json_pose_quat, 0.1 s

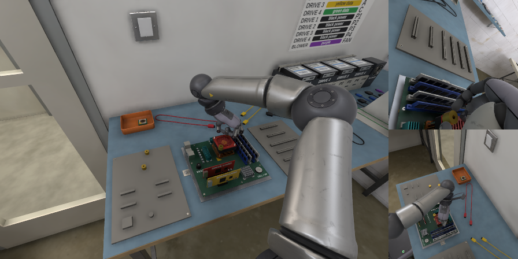R 439 -361 58, 0 0 -100, -75 -66 0, 11, tips 15 23 90, 14 56 91, 5 37 62, -8 34 55. Base. Head -30 42. Camera 124 -43 475, 64 -37 -67, -50 -87 0
{"arm": {"position": [0.439, -0.361, 0.058], "rotation": [0.001, -0.910, 0.415, -0.001], "gripper": 0.011, "thumb": [0.015, 0.023, 0.090], "index": [0.014, 0.056, 0.091], "middle": [0.005, 0.037, 0.062], "ring": [-0.008, 0.034, 0.055]}, "base": [0.000, 0.000, 0.000], "head": [-0.525, 0.732]}

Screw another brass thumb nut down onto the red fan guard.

{"arm": {"position": [0.439, -0.363, 0.058], "rotation": [0.002, -0.992, 0.126, 0.000], "thumb": [0.015, 0.022, 0.090]}, "head": [-0.527, 0.732]}
